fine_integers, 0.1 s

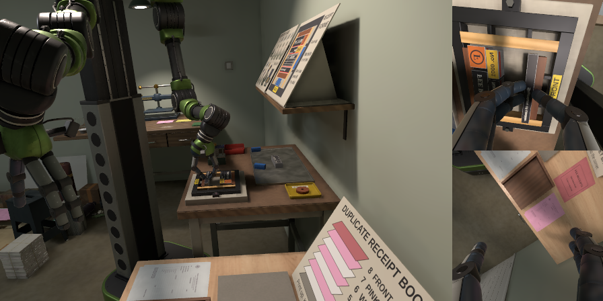R 530 -682 272, 0 0 -100, 100 0 0, 126, tips 0 -75 146, 12 74 147, -12 74 147. L 390 -30 59, 5 5 -100, -86 -50 -7, 8, tips 0 15 144, 12 -11 146, -12 -11 146. Base. Camera 1012 -891 473, -50 82 -29, 86 50 -7
52957,-68241,27233,-22197,-22191,15,12610,0,-7487,14558,1152,7365,14673,-1152,7365,14673,38989,-2979,5855,-26669,15314,-246,822,0,1452,14414,1151,-1069,14626,-1152,-1091,14590,0,0,0

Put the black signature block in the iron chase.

52958,-68264,27243,-22195,-22189,13,12610,0,-7483,14560,1152,7360,14675,-1151,7360,14675,38970,-2991,5793,-26677,15324,-234,0,0,1152,14314,1151,-769,14526,-1152,-791,14490,2,6,-5
